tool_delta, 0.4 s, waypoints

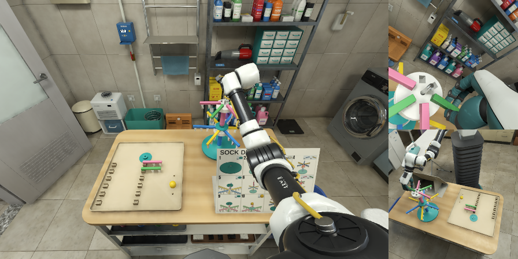R 207 456 694, 7 100 5, 19 -6 98, 6, tips 15 35 124, 24 56 125, 6 57 125, -11 43 56, -22 42 51. Base. Head -30 42. Camera 790, 0 67 74, 100 0 0

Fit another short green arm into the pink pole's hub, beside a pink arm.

R503482499503497536494t504525490i497485493m500489494r500500500l500500500
